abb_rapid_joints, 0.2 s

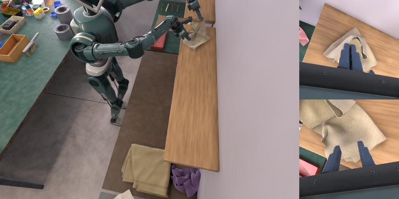R joints 104 5 -96 67 82 -53 40, 632 97 1202, 57 39 -72, 50 -86 -7, 38. L joints 103 27 -75 56 76 -80 -142, 693 209 1282, 57 -9 -82, 10 -98 18, 2. Torso joints 491. Base. Camera 548 -892 1929, -9 52 -85, 98 18 0
T_ROB_R: MoveAbsJ [104.1,5.2,-95.8,66.8,82.2,-53.2,39.6], vmax, fine, tool0;
T_ROB_R: g_MoveTo 37.8;
T_ROB_L: MoveAbsJ [102.8,26.8,-75.3,56.5,75.7,-80.3,-141.6], vmax, fine, tool0;
T_ROB_L: g_MoveTo 2.4;
Set_torso [490.6];
Set_base [0.0,0.0,0.0];

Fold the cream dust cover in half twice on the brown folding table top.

T_ROB_R: MoveAbsJ [101.7,6.9,-92.8,62.4,87.1,-52.4,24.5], vmax, fine, tool0;
T_ROB_L: MoveAbsJ [102.8,26.8,-75.3,56.4,75.7,-80.3,-141.6], vmax, fine, tool0;
T_ROB_L: g_MoveTo 4.1;
Set_base [0.0,-0.1,0.0];
